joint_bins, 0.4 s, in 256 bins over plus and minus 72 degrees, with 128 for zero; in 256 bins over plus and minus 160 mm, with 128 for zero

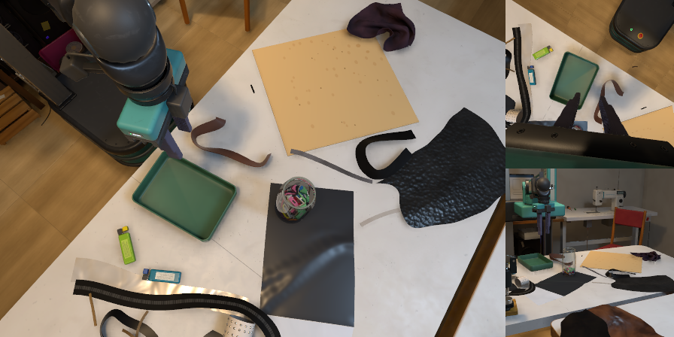R joints 13 96 174 0 -97 -36, 721 -158 184, 0 -1 -100, -38 92 0, 45. Torso joints 596. Camera 965 -261 679, -20 26 -94, 81 59 0

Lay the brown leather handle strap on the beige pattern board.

120 118 117 127 138 130 89 128
